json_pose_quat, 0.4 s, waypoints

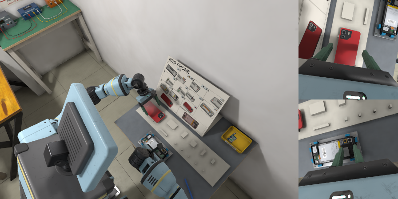R 472 -130 44, 51 -1 -86, -1 -100 1, 29. L 632 103 56, -1 -49 -87, -100 1 0, 92. Base. Camera 320 -391 1025, 29 48 -83, 75 -65 -11
{"right": {"position": [0.472, -0.130, 0.044], "rotation": [0.004, 0.964, -0.004, 0.264], "gripper": 0.029}, "left": {"position": [0.632, 0.103, 0.056], "rotation": [0.183, 0.682, -0.685, 0.179], "gripper": 0.092}, "base": [0.000, 0.000, 0.000]}

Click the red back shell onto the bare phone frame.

{"right": {"position": [0.475, -0.130, 0.036], "gripper": 0.000}}
